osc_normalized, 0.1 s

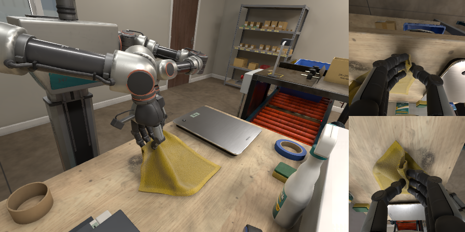R 592 -27 124, 2 17 -98, -100 0 -2, 4, tips 0 -11 146, 23 8 147, 0 11 147, -23 7 147. L 452 138 43, 28 0 -96, 0 100 0, 4, tips 0 12 145, 23 -6 146, 0 -10 147, -23 -7 146. Camera 912 -320 445, -56 68 -46, 74 67 8

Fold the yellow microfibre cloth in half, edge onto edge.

[-0.019, 0.005, -0.003, 0.001, 0.020, 0.016, 1.00, 0.000, 0.000, 0.000, 0.000, 0.000, 0.000, 0.000, 0.000, 0.000, 0.000, 0.000, 0.000, -0.029, 0.001, -0.027, 0.000, 0.000, 0.000, 1.00, 0.000, 0.000, 0.000, 0.000, 0.000, 0.000, 0.000, 0.000, 0.000, 0.000, 0.000, 0.000]
